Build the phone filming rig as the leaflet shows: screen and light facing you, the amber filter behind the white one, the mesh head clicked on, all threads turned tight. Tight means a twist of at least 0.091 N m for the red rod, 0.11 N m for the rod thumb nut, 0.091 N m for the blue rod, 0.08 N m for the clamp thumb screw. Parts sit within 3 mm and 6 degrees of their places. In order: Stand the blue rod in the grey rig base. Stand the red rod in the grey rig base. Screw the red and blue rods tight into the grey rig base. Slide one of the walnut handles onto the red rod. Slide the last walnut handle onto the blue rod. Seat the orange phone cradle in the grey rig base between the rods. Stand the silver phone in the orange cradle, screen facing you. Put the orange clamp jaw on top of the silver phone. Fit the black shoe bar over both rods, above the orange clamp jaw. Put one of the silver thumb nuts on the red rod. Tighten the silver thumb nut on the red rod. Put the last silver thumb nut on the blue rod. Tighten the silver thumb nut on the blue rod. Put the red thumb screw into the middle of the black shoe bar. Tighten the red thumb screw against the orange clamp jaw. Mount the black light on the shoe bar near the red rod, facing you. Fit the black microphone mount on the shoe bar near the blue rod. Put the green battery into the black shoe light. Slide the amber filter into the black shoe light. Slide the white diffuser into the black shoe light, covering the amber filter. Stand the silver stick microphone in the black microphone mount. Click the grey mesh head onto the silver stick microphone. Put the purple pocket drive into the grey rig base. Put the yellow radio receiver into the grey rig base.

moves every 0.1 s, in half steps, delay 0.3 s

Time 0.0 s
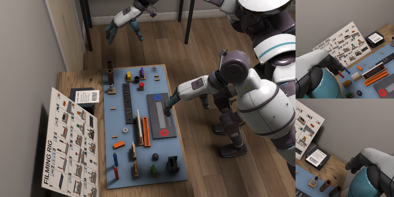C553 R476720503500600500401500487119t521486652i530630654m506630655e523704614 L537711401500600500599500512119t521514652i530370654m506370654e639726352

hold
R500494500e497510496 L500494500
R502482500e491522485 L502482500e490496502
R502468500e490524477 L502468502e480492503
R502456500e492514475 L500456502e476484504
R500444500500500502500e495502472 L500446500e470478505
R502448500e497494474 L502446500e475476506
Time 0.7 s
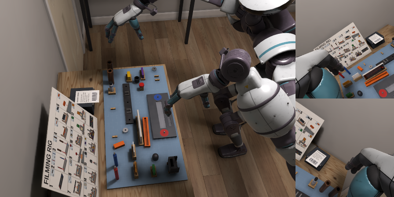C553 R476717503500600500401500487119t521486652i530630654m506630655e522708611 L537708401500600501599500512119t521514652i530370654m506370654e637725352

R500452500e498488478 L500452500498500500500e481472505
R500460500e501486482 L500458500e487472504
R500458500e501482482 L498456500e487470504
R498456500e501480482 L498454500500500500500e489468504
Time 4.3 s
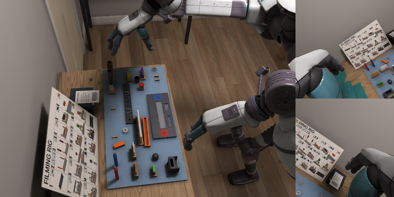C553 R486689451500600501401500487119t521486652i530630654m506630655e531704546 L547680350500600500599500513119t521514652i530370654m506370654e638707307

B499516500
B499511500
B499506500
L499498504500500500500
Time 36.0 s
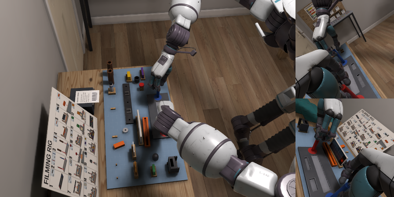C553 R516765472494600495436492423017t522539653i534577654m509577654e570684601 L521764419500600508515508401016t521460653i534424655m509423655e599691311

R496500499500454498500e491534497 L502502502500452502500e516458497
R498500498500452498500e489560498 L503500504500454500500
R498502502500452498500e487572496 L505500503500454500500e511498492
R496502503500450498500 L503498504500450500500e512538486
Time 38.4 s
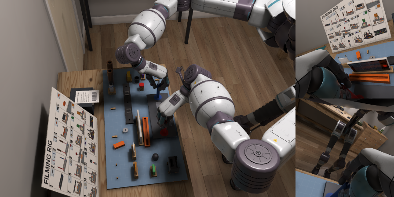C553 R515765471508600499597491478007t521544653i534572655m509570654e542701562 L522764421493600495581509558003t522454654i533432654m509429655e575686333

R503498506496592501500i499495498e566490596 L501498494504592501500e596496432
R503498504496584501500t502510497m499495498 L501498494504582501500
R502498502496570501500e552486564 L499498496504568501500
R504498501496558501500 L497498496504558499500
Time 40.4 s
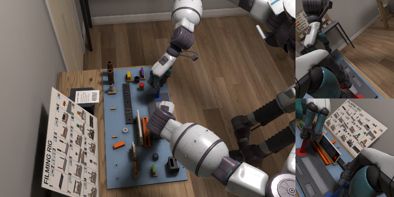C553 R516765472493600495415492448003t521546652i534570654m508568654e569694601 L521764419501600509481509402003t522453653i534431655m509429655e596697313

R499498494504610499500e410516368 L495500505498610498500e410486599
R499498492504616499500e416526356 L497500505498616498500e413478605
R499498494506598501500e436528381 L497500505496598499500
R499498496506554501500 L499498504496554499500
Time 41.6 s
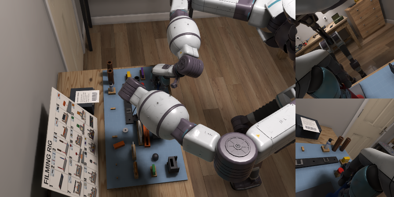C553 R516765470494600506425491565003t521546653i534570654m508568654e542702563 L520764419509600501401509487004t522454653i534431655m509428655e566696344

R501498504500430500500 L502500498500430500500t500501500i500499500m500499500e541504444
R503500506500398500500i500501500m500501500e564484619 L503498495500398500500t500504500i500495500m500495500
R505498505498392500500 L505498495502392500500t500506500i500492500m500494499
R503498506498398500500 L506498497502398502500m500495499e587502407
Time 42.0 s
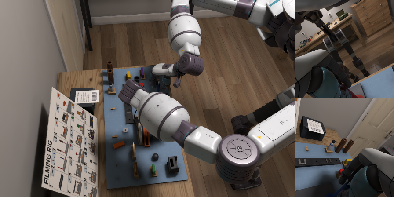C553 R516765470493600505416491554016t522540653i534576655m509577655e543696564 L520764419508600502404509474007t522455653i534429655m509426655e567696343

R499498506496404501500 L504498497502404502500i500497500m500499500
R499500506496410499500 L502498498504410501500i500501500m500502500e584486426
R501500506496416499500 L504500499504416501500m500503500
R499498504496428499500e544484545 L504498499504428501500
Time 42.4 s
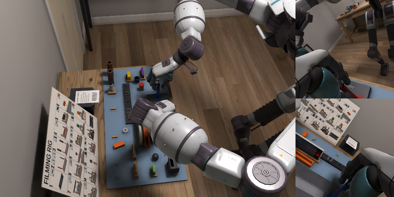C553 R516765471492600501402492481018t522539654i534577655m509577655e557693587 L521764419504600505448507415019t522460653i534422655m509420654e582697325

R496500503496438499500 L506498501504440501500
R496500501496444499500 L504498499502444502500e546470472
R496500501498446498500 L502500500500446502500
R496500503498448498500 L502498502500448502500
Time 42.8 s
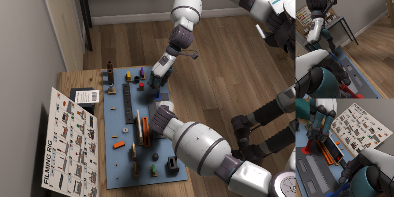C553 R516765472493600496427492432018t522539654i534577655m509577655e569691601 L521764419501600508502508400017t522461653i534423655m509423655e596693313

R496500503498452498500 L505500503502450502500e524464488
R496500501498454498500e493518495 L503498504502452502500
R498500500500452498500e488546492 L502498502500454502500
R498502500500452498500 L505500503500454502500e513494494
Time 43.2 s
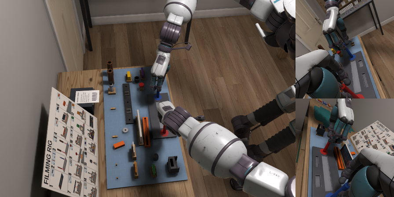C553 R516765472496600493459492409018t522539654i534577655m509577655e571687602 L522764419498600507540507408017t522461653i534423655m509423655e604687308

R498500500500450498500 L503498504500450502500e510530490
R498502498500446498500 L504504501500446500500
R497498496500444498500 L500498500498444502500
R498502498500442498500 L500500502498442502500
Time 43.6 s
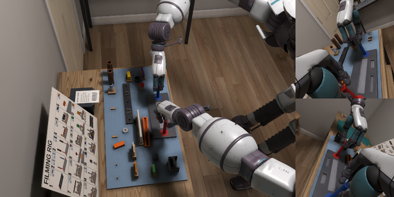C553 R516765472499600491492491401018t522539654i534577655m509577655e569694601 L522764419495600506568508427017t522461653i534423655m509423655e607681307

R496502501500436500500 L501500504498434502500
R496502499502424500500e445516430 L501500504498424500500e445514532
R497502496504414499500 L499500506498414500500
R497502494504404499500e431504398 L497500507498404500500e401504574
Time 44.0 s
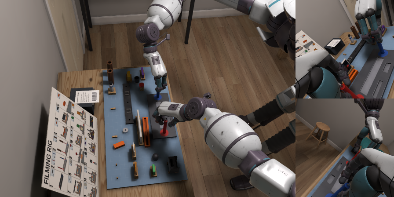C553 R515765472502600491533491406018t522539654i534577655m509577655e563700594 L522764419493600504592508461017t522461653i534423655m509423655e606687307

R495502495504396497500t500502500i500499500 L497502507496396501500i500501500
R497500494504388499500t500505500i500495500m500496500e436492377 L497500507496388501500t500496500i500505500m500504500e379510611
R499502494504384499500t500506500i500494500m500495500 L499502506496384499500t500495500i500506500m500505500
R499498494504412501500t499506500i500494500m500495500e462486409 L499498506494412499500t499495500i500507500m500505500e417514594
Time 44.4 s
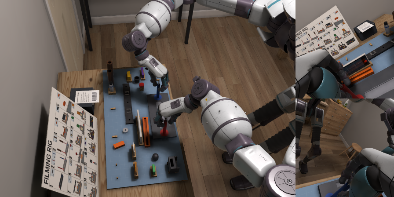C553 R515765472506600494583491445018t522539654i534577655m509577655e551703579 L522764420492600500597508525017t522461653i534423655m509423655e592690316

R501500496506458501500t499506500i500494500m500495500 L501500504493460497500t499495500i500507500m500505500e457494554
R502496500506492501500t500500499i500498500m500495500 Lt500498500i500507500m500501500e484476523
Rt500503498i499496498m500499499 L504498501496502499500t501496499i499502499m500502499e495474507
R500500502502528502500t501508497i499496498m500499498 L502500502498528498500t501493498i499502498m499504498e514470485
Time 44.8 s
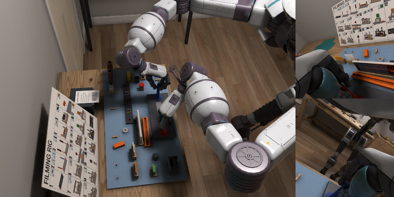C553 R514765471509600499599491510007t522545654i534572656m509572655e540702558 L521764421494600495559508581008t521457654i534430655m509427655e572694335

R499500504500566502500t501512497i499495498m500498498 L504502497500566498500t501491497i498504497m499506497
R501498506500594500500e541506592 L505498495502594500500t501491496i499505497
R503498506498606500500t502511497i498494498m499495498 L505498495502606502500t500490496
R503498504498608500500t503512497i498494498e563500613 L503498493502608502500
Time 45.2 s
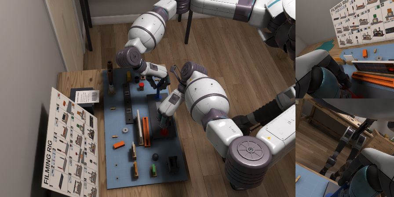C553 R514765471509600500600491497005t521545653i534570655m509571654e540702557 L521764421494600493569509572004t522455653i534432655m509429655e572689337

R503498504496600499500 L503496493502600502500t499490497i499505499m500505498
R503498504496592501500t504512496e563492592 L501496494504592501500
R504498501496584501500 L499498494504584501500
R504498501496570501500e552482566 L499496494504570501500
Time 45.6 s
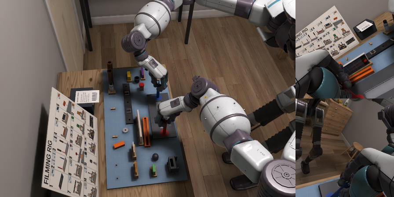C553 R515765472506600496571493430003t520546653i534570655m509570654e550703577 L522764420492600498599508506003t523454652i534432654m508429654e590687318

R504498501496558501500 L499498496504558499500
R502498500496552501500 L497498496504552499500
R502498500496552501500e533478535 L497498496504550499500e510474498
R502498500498550502500 L497496496504550499500
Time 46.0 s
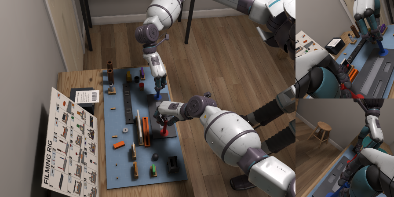C553 R515765472503600493523493403003t520546653i534570655m508570654e562700593 L522764420492600502587508452002t523454653i534433654m509429654e605686308

R504498499498548502500 L497496496502548500500
R504498499498548502500 L495498497502548500500t498490497e494528499
R504498497500546500500 L495498497500548500500e490558500
R504498497500546500500e510494508 L495498497500546500500
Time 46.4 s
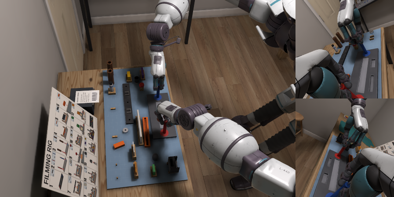C553 R516765472499600492487492401003t521546653i534570655m508569654e568695600 L522764419494600506564508424002t523454653i534433655m509429654e607681307

R502498498500548502500 L495498497502548498500
R504498497500552502500 L496496499502554498500
R504498497500556502500 L496498499502556500500
R502498498500558502500 L496498499500558500500
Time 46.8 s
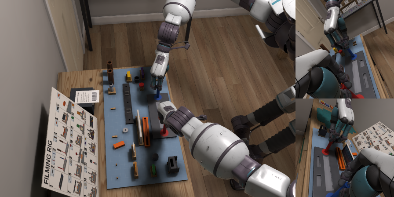C553 R516765472497600493454492412003t520546653i534570655m508569654e571692603 L522764419496600508535508407002t523454653i534433655m509429654e606689307

R502498498500562502500 L494498499500562500500e446518538
R501498496500572500500 L494498499500572498500t497491497
R501498496500584502500e443514439 L494498499500582498500e422512563
R501498496502594502500 L494498501498594498500
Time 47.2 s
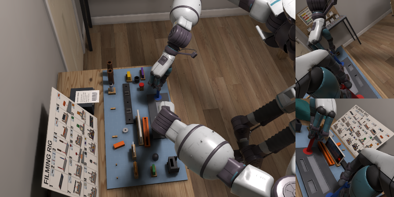C553 R516765472494600494423492437003t520546653i534570655m508569654e570695602 L522764419500600509494509401002t523454653i534433655m509429654e599697311

R499498494504602501500t504512497i498492498m500497499e413512387 L494498503498602500500e404502590
R499498494504606499500 L495498505498608498500e410484597
R499498494504608499500e419522366 L495498505498608498500e416476600
R499500496506600499500e434518378 L497498505496600499500
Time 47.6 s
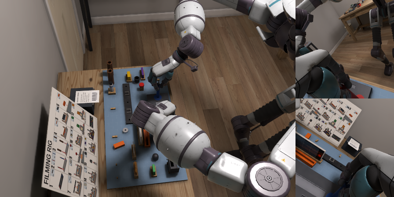C553 R516765471492600498400492495003t521547653i534570655m508569654e560698592 L521764419505600508437509423002t522453653i534433655m509429655e584700323

R499498496506562501500 L498498502496562499500
R500498498506524501500 L498498502496524499500
hold
Lt497492498
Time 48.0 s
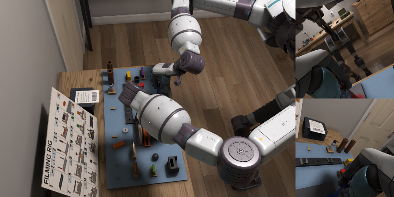C553 R516765470493600503422493562003t520546653i534569655m508569654e545702568 L520764419509600503402509484002t522453653i534433655m509429655e568697341

Rt505510497i499494497m500498499 L500498500t497494498i499503499
Rt505509497m500499499
Rt502504499i499497499e499488496 Lt499497499i499502499m500503499
R500498500502498500500t499500500i500500501m500499500e498476500 L500498500500498500500t500499500i500501500m500501500
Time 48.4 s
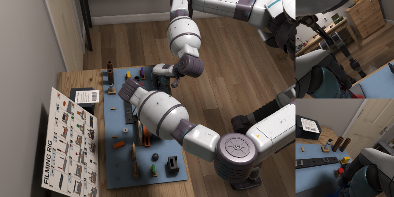C553 R516765470493600505425491565003t520546653i534569655m508569654e543703563 L520764419509600501401509488002t522454653i534433655m509429655e566697344

R502498500500496500500m500501500e500472500 Lt501500500i500499500m500499500
R502498502500496500500t500499500i500501500e501472504 L502500500500496500500t500501500
R500500502500472498500m500501500e513472526 L502500498500470502500i500499500m500499500
R501500504500426498500t500499500i499501499m500502500e538468579 L501500496500426500500t500501500i500499500m500499500e544504441
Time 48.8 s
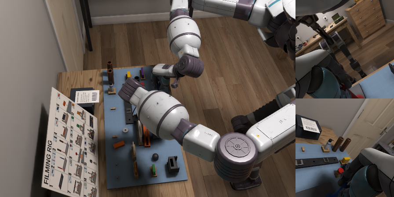C553 R516765470493600506424491564005t520545654i534570656m508570654e542700563 L520764419509600501401509487004t521455653i534432655m509428655e566697344

R503498504500396500500t500495499i499505499m500506500e566488620 L503498495500398500500t500505500i500494500m500495500
R503498506498392500500t501494499i499507499m500509500 L506498497502392500500i500491500m500495499
R501498506498398500500i500505500m500506501e585500623 L504498497502396502500i499491500e589502405
R499500506496404501500t501498500m501502500 L504500497504404501500i500497500m500499500
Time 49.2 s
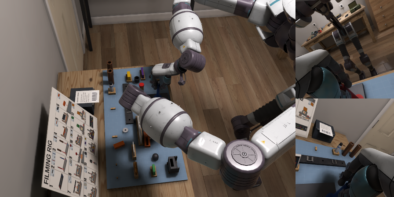C553 R516765471492600504407492535008t520543654i534571655m508572654e546694570 L520764419508600503412508454008t522456653i534430655m509425655e570697339

R499498504496410501500t500501500m501498500e574490586 L504498497504410501500m500502500e584490426
R499498504496418499500 L504496499504418501500
R499498504496430499500 L504496499504430501500e563480454
R499500504496440499500 L504498501502440502500
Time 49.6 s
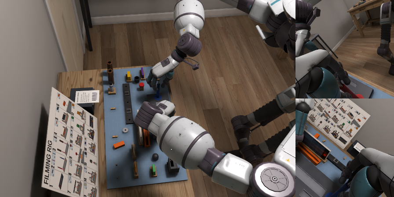C553 R516765471492600499407492464020t521538653i534577655m509579654e561694593 L521764419503600507465507407018t521460653i534422655m509421655e586697321

R496500503496444499500 L502500502502444502500
R496500501498444498500 L504500501502446502500e537470479
R496500501498448498500 L502500500502448502500
R496498501498450498500 L502498502500450502500
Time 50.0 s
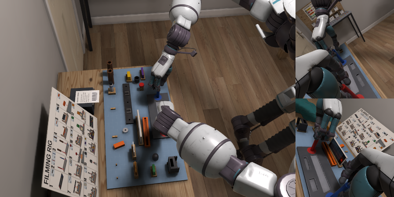C553 R517765472494600495435492424017t521539653i534577655m509577654e570690602 L521764419500600508513508401017t521460653i534423655m509423654e599692311

R496500501500452498500 L504498501500452502500
R496502501500452498500e489542494 L505498503500452502500
R498502500500452498500 L505500503500452502500e511500494
R498502500500448498500e478544479 L503500504500450500500e508530490
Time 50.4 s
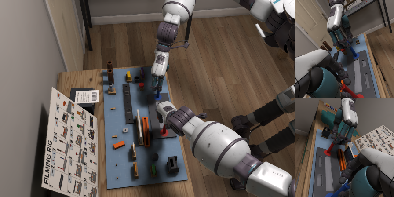C553 R516765472497600492468492406017t521539653i534577655m509577654e571688602 L522764419496600507549508413017t521460653i534423655m509423654e605685307

R497498496500444498500 L500500502500446500500
R498504498500442498500 L502502502498442502500
R496498499500442498500e462520456 L501498504498442502500
R498500498502434498500 L501500504498434502500
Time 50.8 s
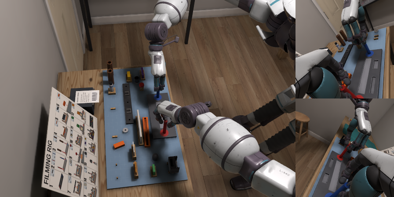C553 R515765472500600491504491400017t521539653i534577655m509577654e567695600 L522764419495600506576508436017t521460653i534423655m509423654e608684306

R497500496502422500500e442512427 L499500504498422502500e443514536
R497504496502412500500 L499502504498412500500
R495502495502402500500e433504396 L497500507498402500500e396506575
R497502494504394497500t500499500i500498499m500499500 L497500507496394501500t500499500i500501500m500501500
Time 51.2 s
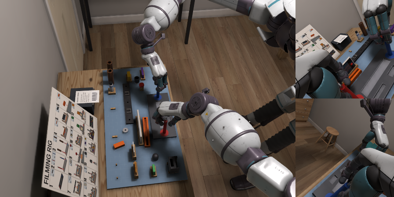C553 R515765472504600492548491413017t521539653i534577655m509577654e560701591 L522764420492600503597508477017t521460653i534423655m509423654e604689308

R497500494504386499500t500503500i500494499m500496500e436492377 L497500507494386501500t500496500i500505500m500504500e380512613
R499500494504384499500i500495500m500495500 L497500507494384499500t500495500m500505500
R499498494504420499500i500496500m500495500e465486419 L499498506494420499500t500495500i500506500m500505500e426512586
Rt500503500i500496500m500498500 Lt500498500i499506500m500505500e465490545
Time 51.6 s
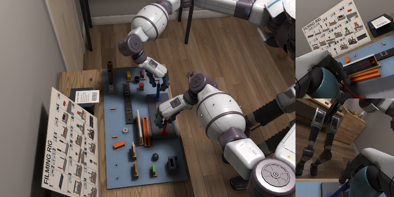C553 R515765471508600495594491466017t521539653i534576654m509576654e547703572 L522764420492600498588508547016t522460653i534424655m509424654e586692321

Rt500503501i500499500m500501500 L502498502496496499500t500501500i499506500m501500500e489472516
R502498502502504502500 L503498504498506498500i500506500e498472502
R500500502502536502500t500504500i500501500 L502500500498536498500t500495498i499503498m500503498e521470478
R500500502502574500500t501503498i499497499m499498499 L502500498500572500500t501490497i499505497m499506497
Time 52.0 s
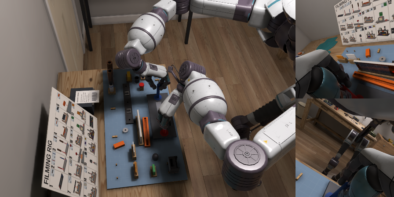C553 R514765471510600500599491511009t521543653i534572655m509572655e540702556 L522764421494600494558508581007t522456654i534430655m509429655e571694337

R503500506500596500500t501505498i499495499m499496499e541510592 L506498497502596500500t501487496i498504497m499507497
R503500506498606500500t501506497i499494498m499495498 L505496495502606502500t501488497
R503498504496606501500t501508498i499494499e562502611 L505496493502608502500
R503498504496598499500t501509497i499495498m500496498 L503496493502600502500t500490497i499505498
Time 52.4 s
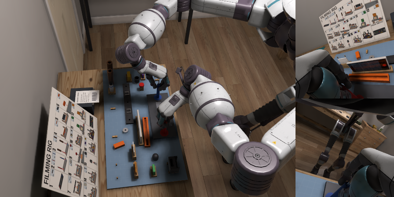C553 R514765471509600499597491476006t521545653i534572655m509572654e542702562 L522764421493600494582509556004t522455653i534433654m509429654e576688332

R503498504496592501500t502510497i499495498e565488594 L501496494504590501500
R504498501496582501500 L499496494506580501500
R504496501496568501500i499494498 L499496496506568501500
R502496500496558501500e541482548 L497496496504558499500e530480485
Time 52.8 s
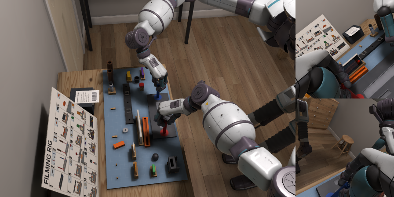C553 R515765472505600494556492418004t520546652i534569654m508570653e554702583 L522764420492600499599508486003t522453653i534432654m509429654e596688313

R502498500496554501500 L497496496502554500500
R504498499496552503500 L497496496502552500500
R504498499498550502500e527472528 L497496496504550499500
R502498500498548500500e517480513 L495496497504550499500e493486505
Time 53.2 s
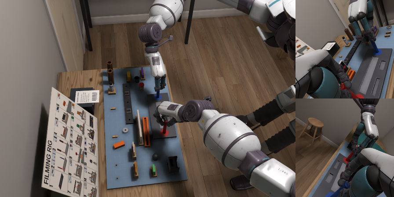C553 R515765472502600493511492401003t521546652i534569654m509570653e564699596 L522764419493600504581508442003t522454653i534432654m509429654e607685307

R502498500498548500500e517474513 L495496497502548500500
R504498499498548502500 L496496499500548500500t498491497
R504498497500548502500e510496508 L496496499502548500500
R504498497500550500500 L496496499502550500500
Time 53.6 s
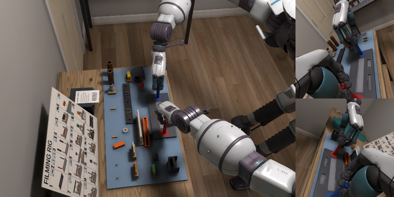C553 R516765472499600492475492403003t521546652i534569654m509570653e569694601 L522764419495600507555508417003t523453653i534432654m509429654e607682307

R504498497500554500500 L496496499502554500500e467536518
R504498497500556502500 L496496499502558500500
R502498498500558502500 L494496499500558500500
R502498498500566502500e471516473 L494496499500566498500e441520543
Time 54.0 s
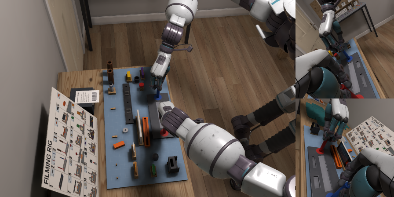C553 R516765472496600493443492419003t520546652i534569654m509570653e571692603 L522764419498600508522508403003t522454653i534432654m509429654e603688309

R503498495500578500500 L494496501500578498500
R501498496500588500500e435512430 L494498501500588500500e421512569
R501498496502596500500 L494498501498596500500
R501498494504604501500e409512378 L494498503498604498500e407500594
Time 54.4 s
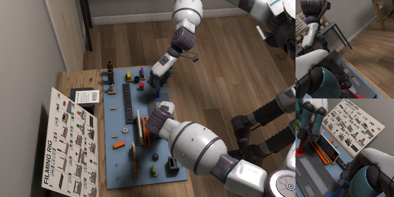C553 R516765471493600495409492459003t520546652i534569654m509570653e566697598 L521764419502600509469509405003t522454653i534432654m509429654e590695317

R501498494504608501500 L495498505498608498500
R499498494506608499500e423524365 L495498505498608498500t498490497i499504499e422490597
R501498496506588499500e444510388 L497498505496586499500
R502498498506546499500 L499496504496546499500
